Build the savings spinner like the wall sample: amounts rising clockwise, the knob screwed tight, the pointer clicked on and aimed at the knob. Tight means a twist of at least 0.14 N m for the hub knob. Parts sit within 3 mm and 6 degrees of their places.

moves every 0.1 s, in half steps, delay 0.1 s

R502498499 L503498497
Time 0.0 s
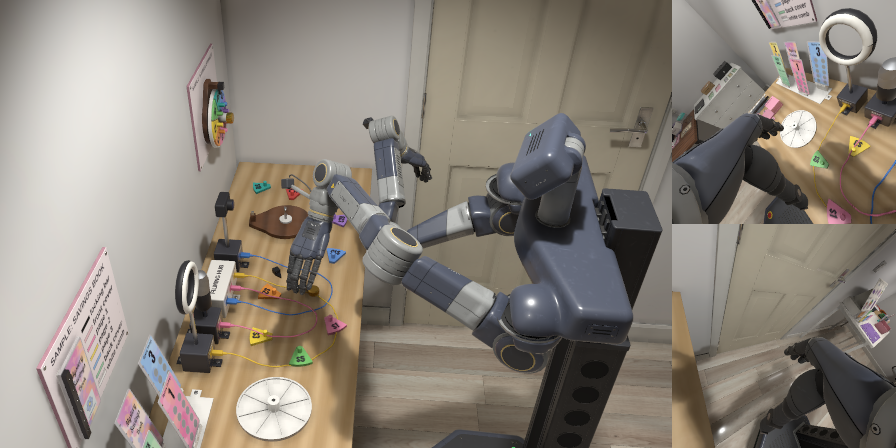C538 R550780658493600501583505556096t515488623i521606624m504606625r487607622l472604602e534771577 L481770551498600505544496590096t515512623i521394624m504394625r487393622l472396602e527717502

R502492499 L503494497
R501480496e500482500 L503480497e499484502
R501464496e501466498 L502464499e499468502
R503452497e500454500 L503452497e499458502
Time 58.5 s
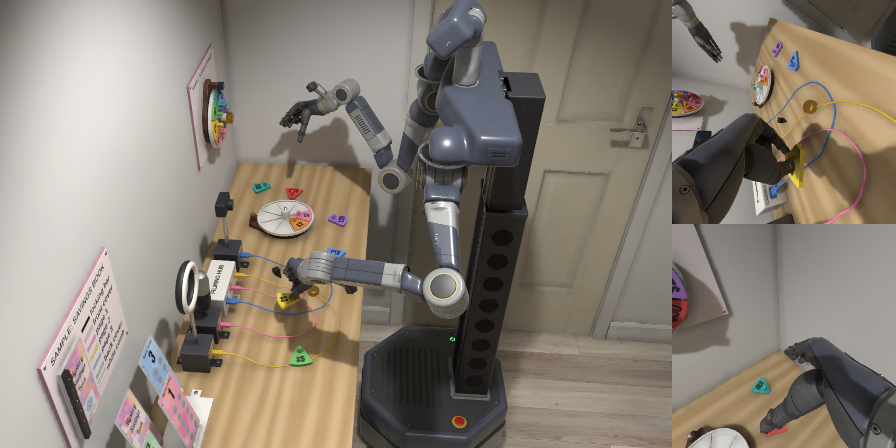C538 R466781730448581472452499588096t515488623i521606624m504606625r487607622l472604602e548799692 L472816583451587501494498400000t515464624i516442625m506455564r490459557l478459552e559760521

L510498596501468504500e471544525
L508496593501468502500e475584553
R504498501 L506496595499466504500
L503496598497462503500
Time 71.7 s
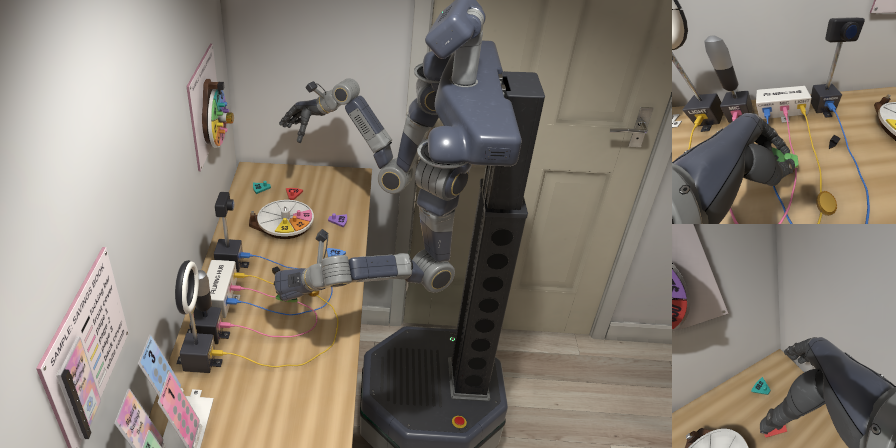C538 R466781730448581472452499587096t515488623i521606624m504606625r487607622l472604602e548799692 L469817588495582557600501507001t515464624i516442625m507456564r490459557l478459552e564803587

L478492606498518501500
L480492606498520501500
L480494606498520501500
L480494604498520501500e456496470
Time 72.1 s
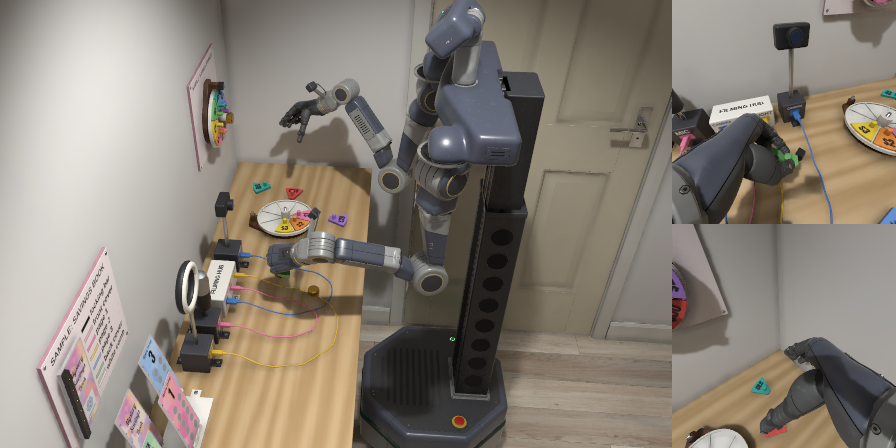C538 R466781730448581472452499587096t515488623i521606624m504606625r487607622l472604602e548799692 L464815614504583555600501490001t515464624i516442625m507456563r490458556l478458551e561803584

L480492604499520504500
L479492604499520504500
L478494606498520501500
L478494606498518501500
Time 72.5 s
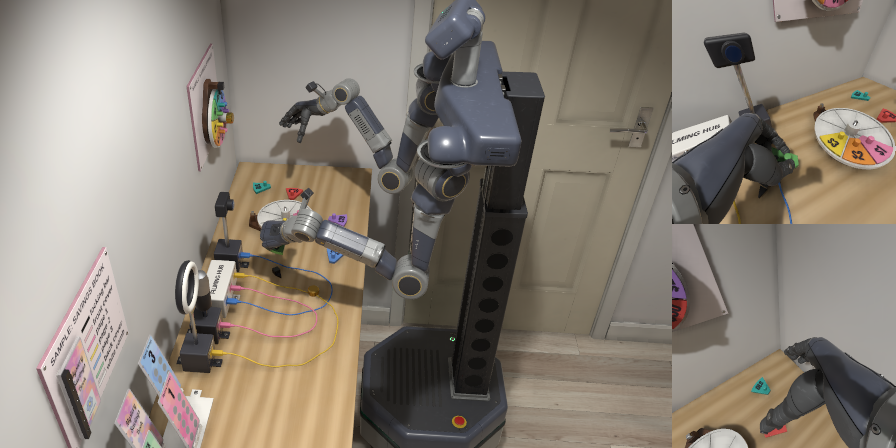C538 R466781730448581472452499588096t515488623i521606624m504606625r487607622l472604602e548799692 L460814637512584552597502475001t515464624i516442625m507456563r490458556l478458551e550801579

L480492606499518504500
L480492606499520504500
L481496603499520504500
L483512589499516504500
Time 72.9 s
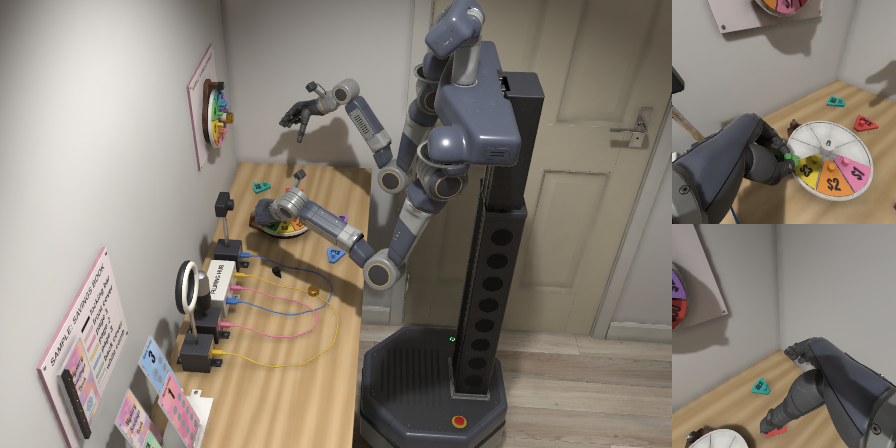C538 R466781730448581472452499588096t515488623i521606624m504606625r487607622l472604602e548799692 L455813661518586548592503460001t515464624i516442625m507456563r490458556l478458551e532796580

L486528567499512502500
L493532535499508502500e476486512
L497528510
L501516496
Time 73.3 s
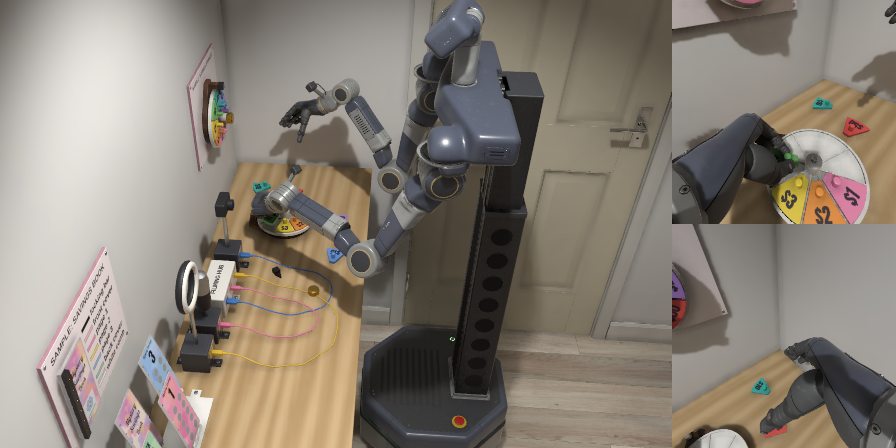C538 R466781730448581472452500588096t515488623i521606624m504606625r487607622l472604602e548799692 L453819673521586546588504452001t515464624i516442625m507456563r490458556l478458551e522791585

hold
hold
hold
hold
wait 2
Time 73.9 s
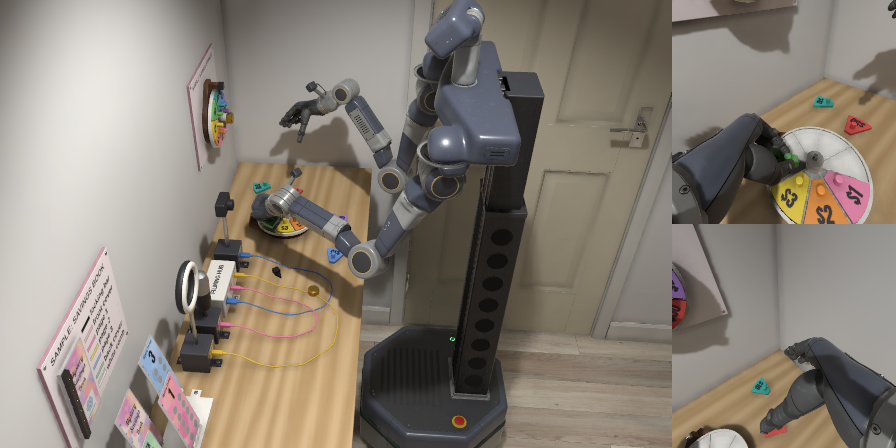C538 R466781730448581472452500587096t515488623i521606624m504606625r487607622l472604602e548799692 L453821673521586546588504453001t515464624i516442625m507456563r490458556l478458551e523791584

hold
hold
hold
L501498498
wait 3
L504504499496504501500
L506508502491506502500
L504512501
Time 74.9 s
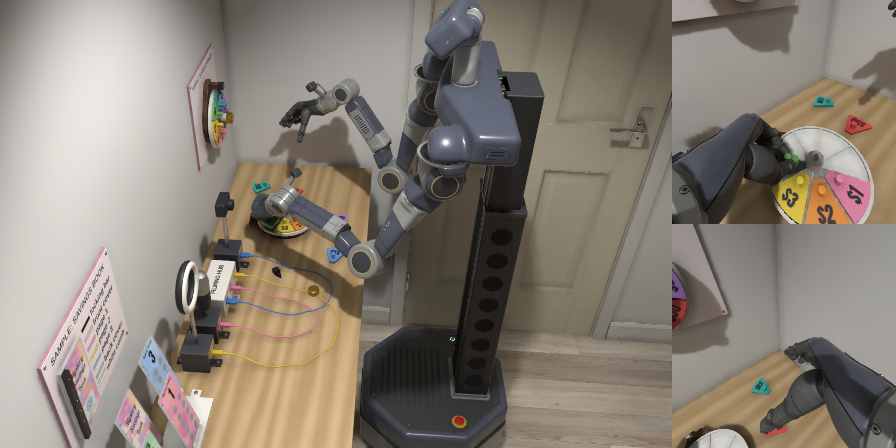C538 R466781730448581472452500587096t515488623i521606624m504606625r487607622l472604602e548799692 L453821673521587545588504452001t515464624i516442625m507456563r490458556l478458551e522791585

L502514499498502499500
L504510501503502497500
L505504503508500494500
L504502501511500490500
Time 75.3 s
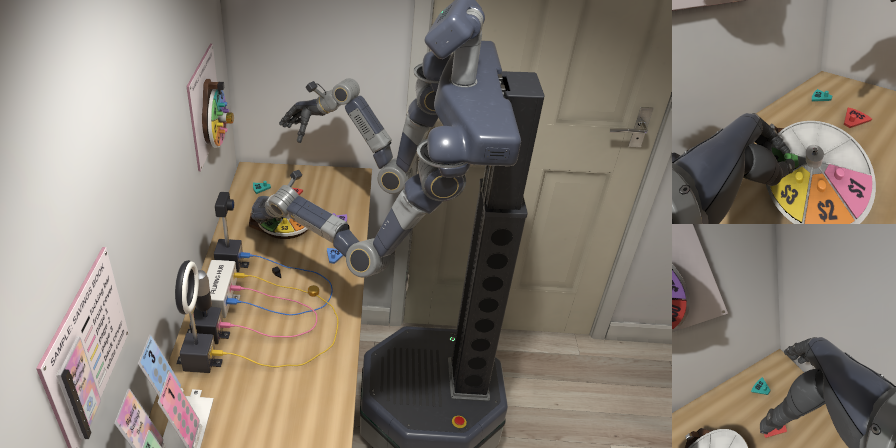C538 R466781730448581472452500587096t515488623i521606624m504606625r487607622l472604602e548799692 L454824673523588542586502450001t515464624i516442625m507456563r490458556l478458551e522790585

L502504499511500490500
L499502496
L501500496503500497500
hold
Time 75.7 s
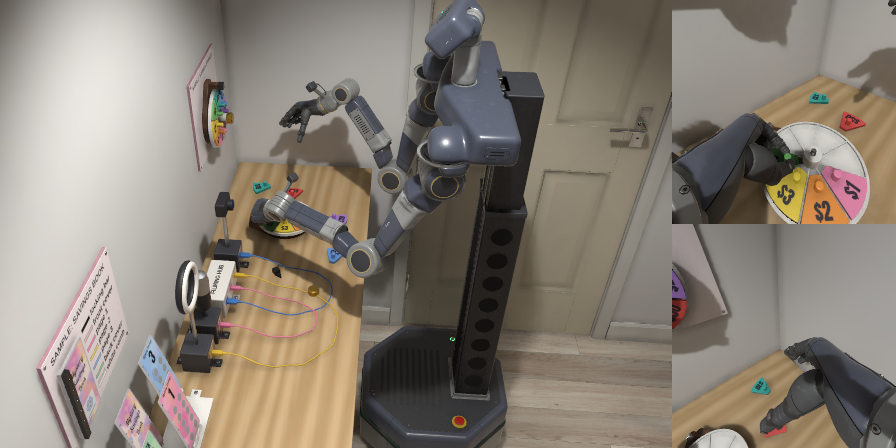C538 R466781730448581472452500587096t515488623i521606624m504606625r487607622l472604602e548799692 L454825673528583548587500450000t515464624i516442625m507456563r490458556l478458551e522791585

L502498499500500500500
hold
Lt502491497i501507498m500499499r500499499l500500499
hold
hold
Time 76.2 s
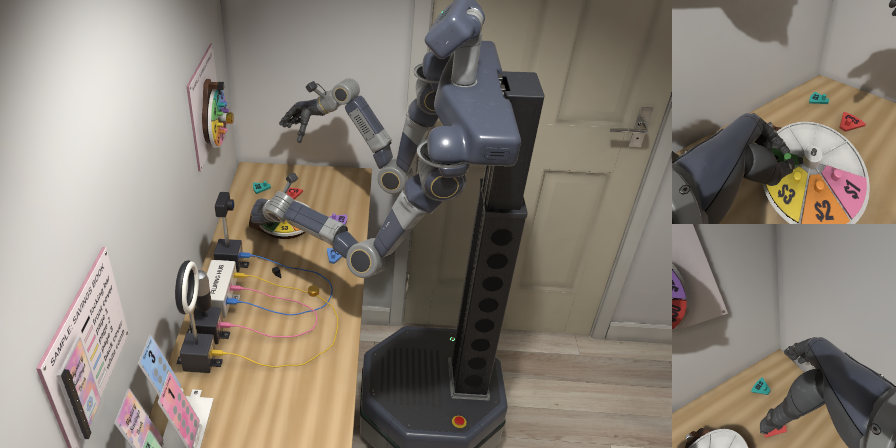C538 R466781730448581472452500587096t515488623i521606624m504606625r487607622l472604602e548799692 L454825673528583548586500450001t515464624i516442625m507455563r490458556l478458551e522791585

Lt501496499i501504499
Lt500501500i500501500m500501501r500501500l500500501
Lt500502500i500499500
Lt500503500i500498500
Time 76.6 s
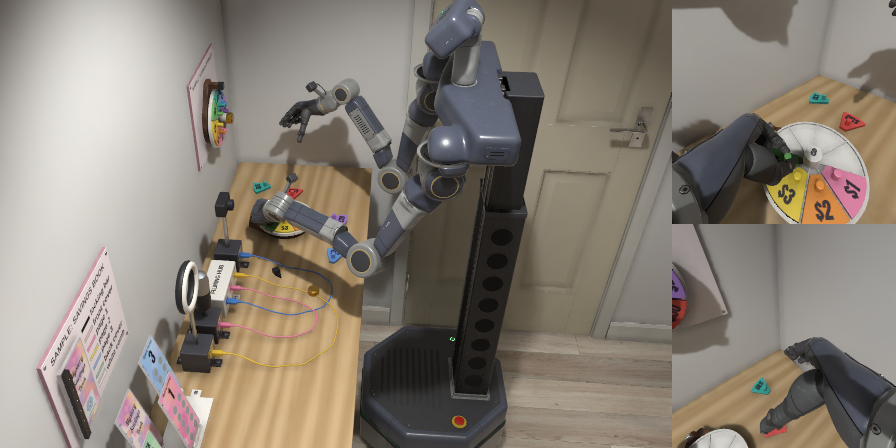C538 R466781730448581472452500587096t515488623i521606624m504606625r487607622l472604602e548799692 L454825673528583548586500450002t516465624i516441625m507455563r490458555l478458551e522791585

Lt500502500
hold
Lt500502500i500499500m500501503r500501504l501502502
Ri499500500m500493500r500499500 Li499498500m500501507r500501503l500501503
Ri497500500m500467494r500480501l501492504 Lr500501507l501501505
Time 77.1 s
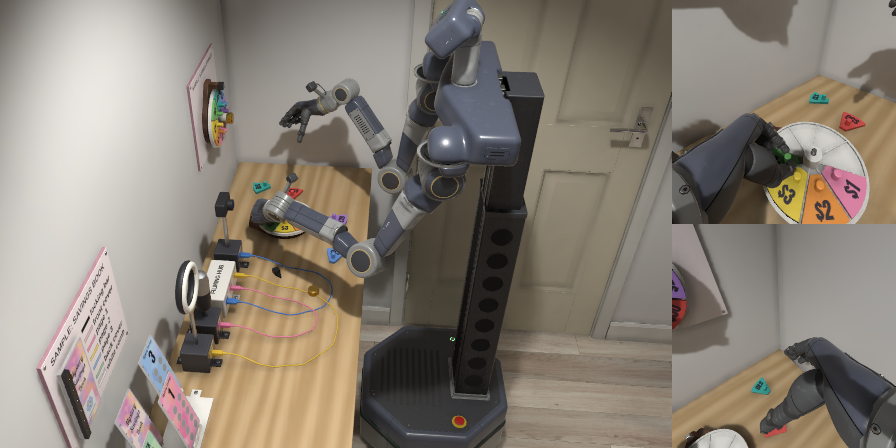C538 R466781730448581472452500587096t515488623i521606624m504606625r487607622l472604602e548799692 L454825673528583548586500450005t516468624i516439625m507456564r490459557l478459552e522791585

Ri495500500m501445473r501448487l503463506 Ll501501503
Ri495500500m502450457r502438457l507439486 Lt500501500m499500502r500500503l501500502
Rm502473461r502459447l506447460 Lm499500502r500500502l500500502
Rr502486461l505474456 Lm500500502r500500502
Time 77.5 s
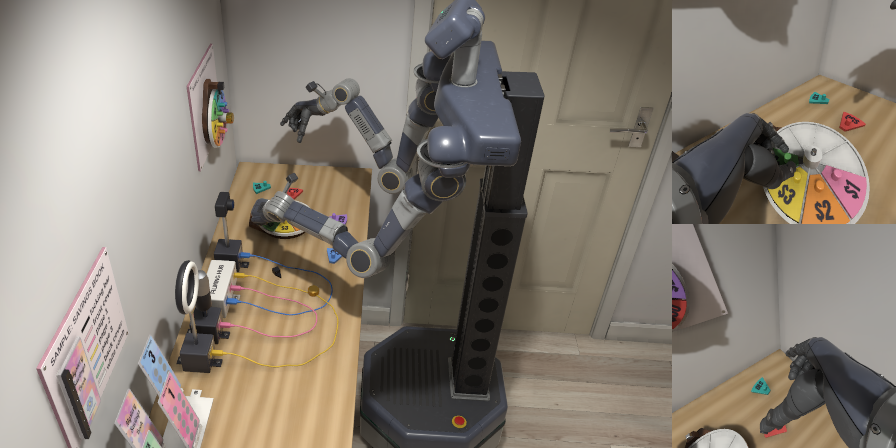C538 R466781730448581472452500587075t515488623i516605624m505552600r488554606l474564607e548799692 L454825673528583548586500450007t515469624i515437625m507457570r490460563l479460556e522791585

Rm500498493r501499488l501496474 Lm500500502r500500502l500500502
Rm500499494r500500498 Lm500500502r500500502
Rr500500498
R500502500t500504501i500491502m500500497r500500496l500500496 Lm500499501l501501501
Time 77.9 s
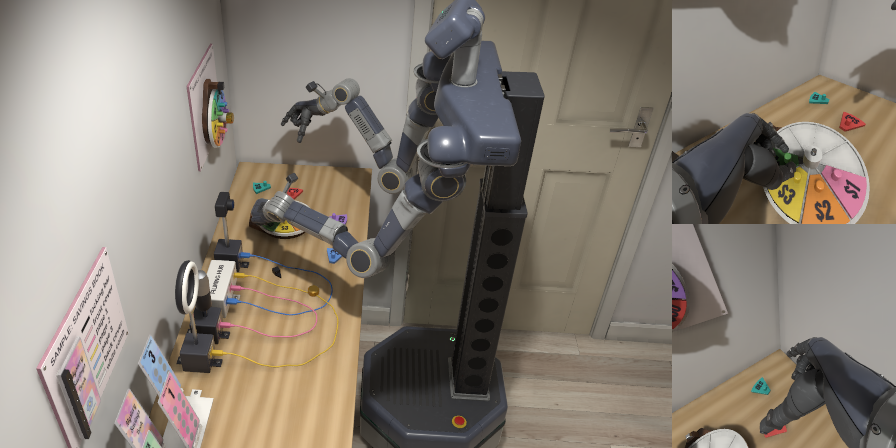C538 R466781730448581472452500587072t515488623i515605624m506544577r490540570l479539564e548799692 L454825673528583548586500450007t515470624i515437625m506457573r490460565l478460559e522791585

R491520504501496498500t500512502i500483502r500500497 L501488498
R479542509503490497500i500484501 L503474497
R467566516503484495500t500513500i500489500 L509454490499500502500
R457584520504480493500t500509500i500489500 L520442480498500501500
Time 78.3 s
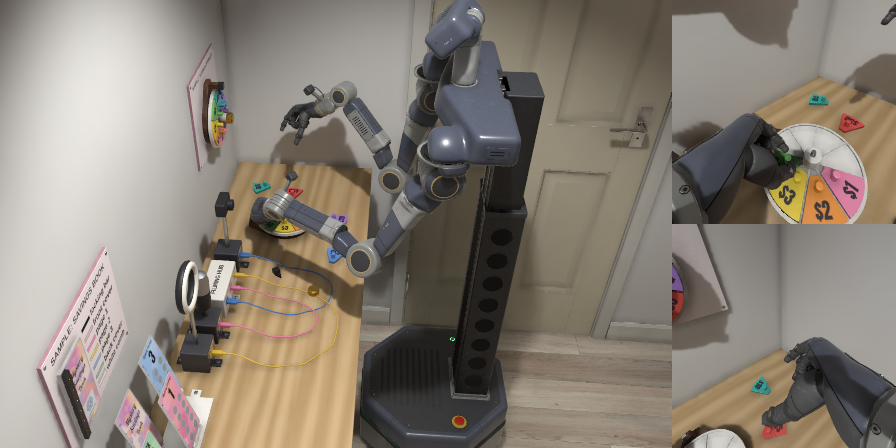C538 R463786731451582471448499586054t515498625i515590626m506544574r490540566l479539560e549799692 L454822673528583548586500450008t515470624i515437625m506456574r490460566l479461560e522790585

R453590521506480493500t500509499i500488500 L541450461496502501500
R453590521506480493500t500511500i500489500 L562468440496502501500
R456592519506480493500t500510500i500488500 L570480430498502501500
R460590516505480495500t500511500i500489500 L571488428498502501500
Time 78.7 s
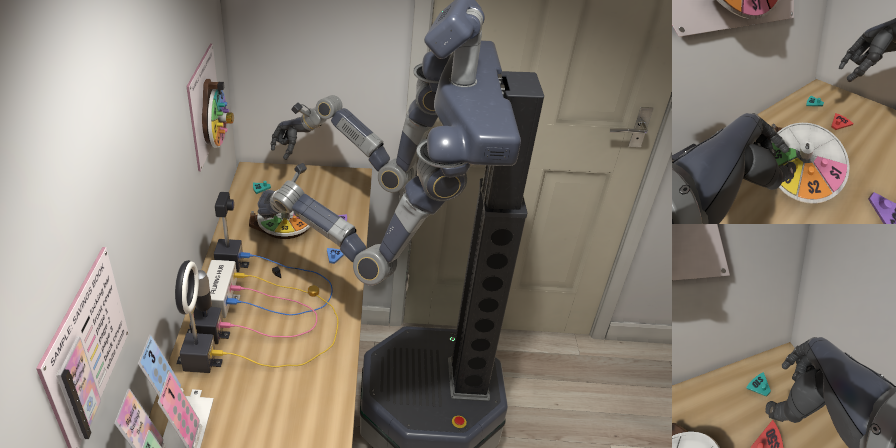C538 R453805736460586466436500577035t515510624i515576626m506544574r490540566l479539560e548799694 L462812665527584546586500449008t515470624i515437625m506456574r490460566l479461560e528794580

R474574512505484497500t500509500i500494500 L571492428496504501500
R488552505505490497500t500510500i500496500 L573494428496504501500
R496526501504494499500t500502500i500495499 L573494428495504503500
Rt501514497i502482495m500500498r500501498l500501498 L573494428
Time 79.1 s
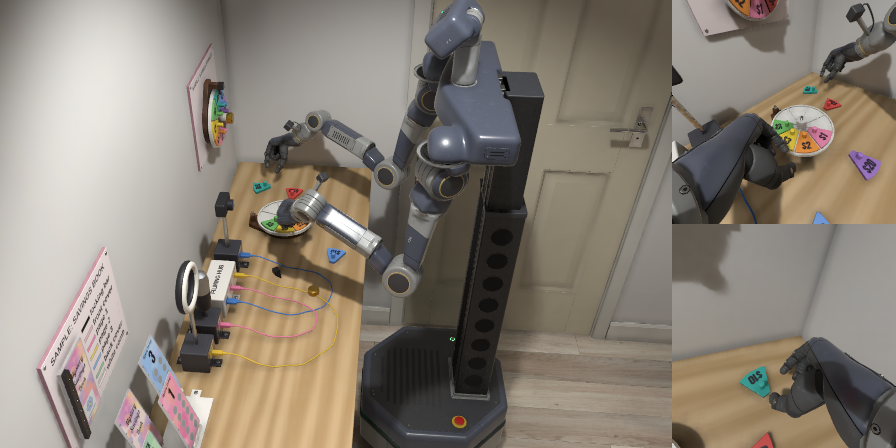C538 R448822738468588465427501568018t515522625i515567626m506544574r490540566l479539560e546798696 L477810649526586544586500448008t515470624i515437625m506456574r490460566l479461560e547801579

Rt500503500i500498500m501500500r500501500l500501500 L571498428496504501500
Rt500513497i501492497m500500499r500500499l500500499 L567504433496504501500
Rt499498501i499509502m500500501r500500501l500500501 L548518453496504501500
L525530476
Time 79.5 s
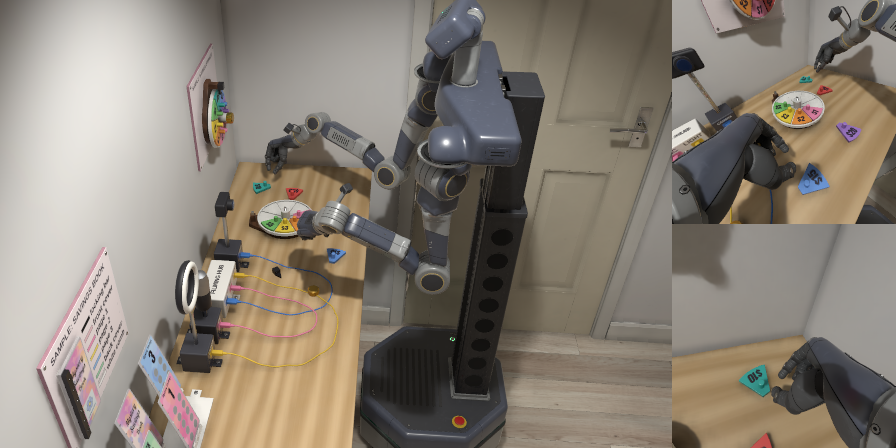C538 R447823738468588465426500567005t516530624i516558624m507544573r490541565l479540559e546798696 L492810634525588541585501447008t515470624i515437625m506456574r490460566l479461560e567803587

Rr500500501 L508522492498502499500
L503508497
hold
L502500499
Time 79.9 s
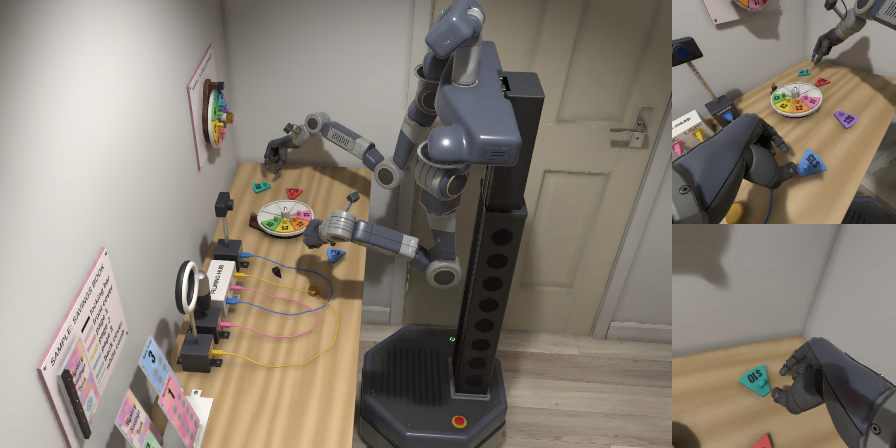C538 R447823738468588465426500568010t515528624i516564625m506544574r490540566l478539560e546798696 L494814631525588540584500446008t515470624i515437625m506456574r490460566l479461560e572803591

hold
hold
R502498499
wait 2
R495506488
R487516478
R482528473
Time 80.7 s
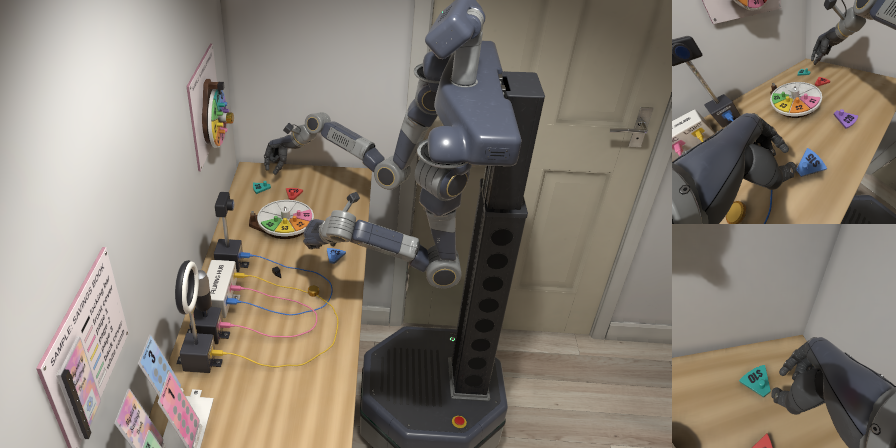C538 R447823738468588465426500568011t515528624i516564625m506544574r490540566l478539560e546798696 L495814631526588540584500446008t515470624i515437625m506456574r490460566l479461560e572803590

R481536472
R485530479
R492516490
R499506496
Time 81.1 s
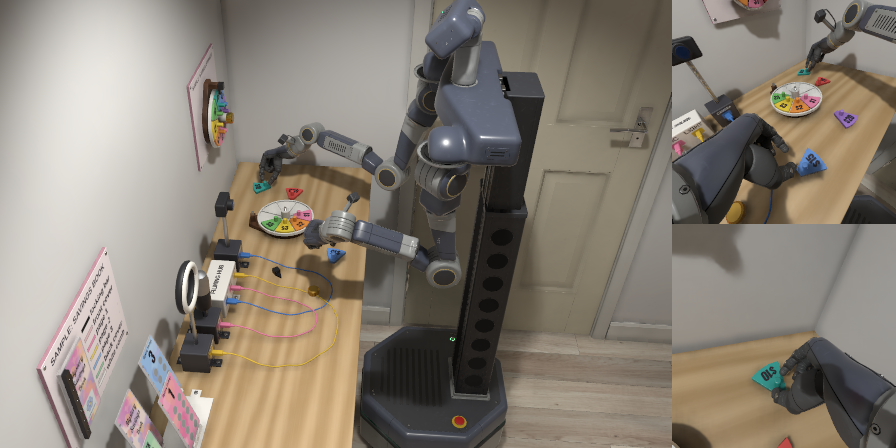C538 R443830732468588465426500568011t515528624i516564625m506544574r490540566l478539560e546798695 L495814630526588540584500446008t515470624i515437625m506456574r490460566l479461560e572803590

hold
hold
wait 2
Rt500506500i500496500
R500500500500502500500
